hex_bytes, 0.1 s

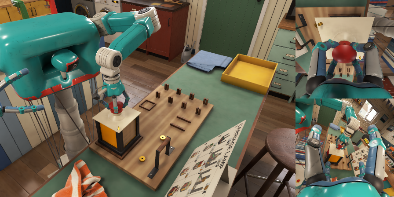R -340 355 499, 71 7 70, 66 26 -70, 126, tips 0 -73 123, 72 0 123, 0 72 123, -72 0 123. L -121 539 663, 3 100 2, -98 3 -18, 42, tips 0 27 122, 28 0 122, 0 -29 123, -28 0 122. Camera 1628, 1 60 80, 100 -2 0

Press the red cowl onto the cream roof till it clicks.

8008008008008008000008008008008008008008008008008008008007FF80381A800800800C86800800800800800800800800800800800800
